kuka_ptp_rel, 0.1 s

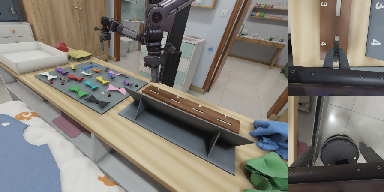R joints 5 0 -19 107 5 -112 30, 442 -110 835, 0 0 -100, -26 -96 0, 110. L joints 68 137 -104 133 -66 -17 47, 72 500 867, -17 15 -97, 61 79 2, 11. Torso joints 727. Base. Camera 184 1130 1157, -9 -84 -53, -99 3 12

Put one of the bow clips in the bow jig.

L: PTP_REL {A1 -0.06, A2 0.32, A3 -0.03, A4 -0.37, A5 0.19, A6 0.32, A7 -0.50}
L: GRIP(7.4)
